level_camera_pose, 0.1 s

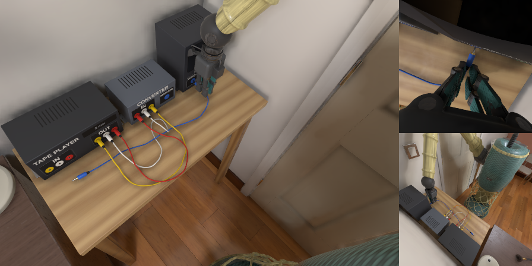R 76 633 587, -3 100 3, 72 0 69, 10. Camera 679, 8 84 54, 100 -9 0
R519658397497600503572500569010

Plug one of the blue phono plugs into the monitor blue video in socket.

R517658398497600503572500569000
